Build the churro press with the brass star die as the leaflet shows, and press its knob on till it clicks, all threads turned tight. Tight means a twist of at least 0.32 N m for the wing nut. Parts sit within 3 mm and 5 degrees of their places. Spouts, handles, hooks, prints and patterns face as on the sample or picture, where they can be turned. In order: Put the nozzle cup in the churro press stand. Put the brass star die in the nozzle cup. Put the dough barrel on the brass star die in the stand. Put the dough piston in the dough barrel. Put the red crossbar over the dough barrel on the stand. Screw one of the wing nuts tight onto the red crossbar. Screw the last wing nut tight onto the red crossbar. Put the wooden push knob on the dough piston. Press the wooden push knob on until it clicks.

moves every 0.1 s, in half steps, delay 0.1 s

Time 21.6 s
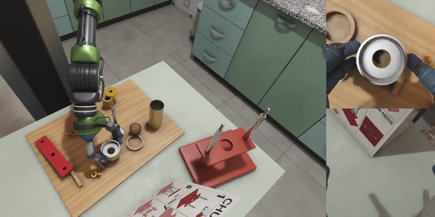C554 R421619238562577485503478402126t500425646i512574647m488574647e368563313 L468657320541589480456500410055t500538645i512468647m488465647e446569424

Lt500482497i500510498m500512498
L499496501t500482496i500512497m500513497
L499480501i500514497m500515497
L501462499
L510438488
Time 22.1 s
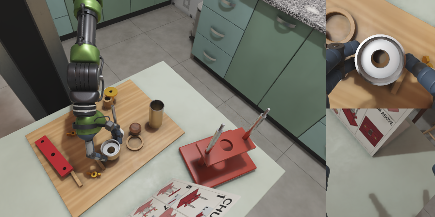C554 R421619237562577485503478402126t500425646i512574647m488574647e368563313 L468654319541589480456500410051t500535645i512468647m488466647e446569425

L526424475
L553420469
L581424473500502500500
L605434489501512501500
L619442506501522504500
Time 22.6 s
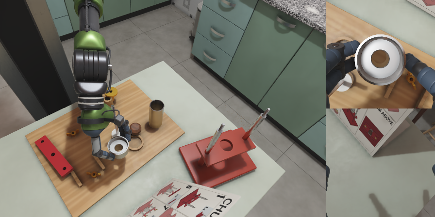C554 R421619237562577485503478402126t500425646i512574647m488574647e368563313 L480638314540589480454500411051t500535645i512468647m488466647e444569423

L624448524501530504500
L625450533501536504500
L625454539501538501500
L625460545500542500500
L625472548500544497500
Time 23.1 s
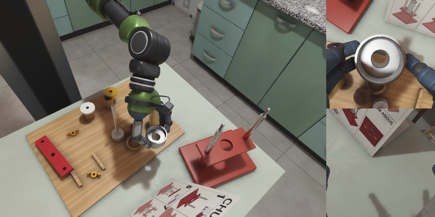C554 R421619238562577485503478403126t500425646i512574647m488574647e368563313 L507628320530591471433499426051t500535645i512468647m488466647e446570415

L625482548500546497500
L623490549500544497500
L623494549499542499500
L620498549499532499500
L616502544499520499500
